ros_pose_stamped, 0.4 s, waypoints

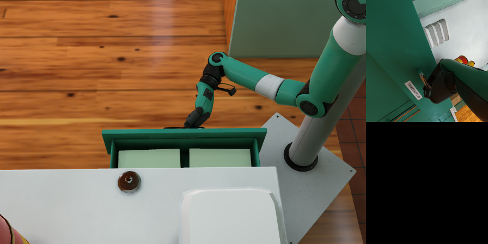R 362 -279 46, 78 -6 -62, 55 55 63, 0, tips 19 51 152, 26 63 153, 9 54 82. Camera 905 208 1295, -38 -35 -85, -69 72 1
pose: {position: {x: 0.3619, y: -0.2791, z: 0.0458}, orientation: {x: 0.440, y: 0.786, z: 0.183, w: 0.393}}
gripper: {position: 0.0000}
thumb: {thumb_x: 0.0190, thumb_y: 0.0508, thumb_z: 0.1520}
index: {index_x: 0.0258, index_y: 0.0628, index_z: 0.1528}
middle: {middle_x: 0.0086, middle_y: 0.0537, middle_z: 0.0817}

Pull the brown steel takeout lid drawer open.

pose: {position: {x: 0.3234, y: -0.3197, z: 0.0496}, orientation: {x: 0.438, y: 0.788, z: 0.184, w: 0.392}}
thumb: {thumb_x: 0.0190, thumb_y: 0.0496, thumb_z: 0.1521}
index: {index_x: 0.0257, index_y: 0.0638, index_z: 0.1528}
middle: {middle_x: 0.0086, middle_y: 0.0538, middle_z: 0.0813}
